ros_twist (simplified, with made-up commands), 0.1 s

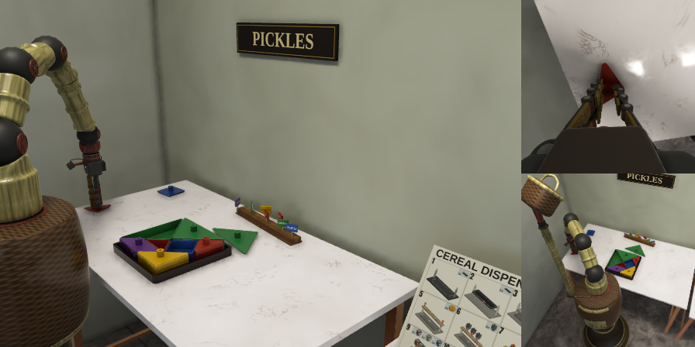R 566 350 35, 1 0 -100, -45 -90 0, 20. Base. Camera -626 -1242 757, 79 53 -31, 56 -83 -1

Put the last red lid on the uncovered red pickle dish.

twist: {linear: {x: -0.030, y: -0.106, z: 0.125}, angular: {x: -0.05, y: -0.01, z: 0.68}}
gripper: {position: 0.000}
cmd_vel: {linear: {x: 0.000, y: 0.000}, angular: {z: 0.00}}
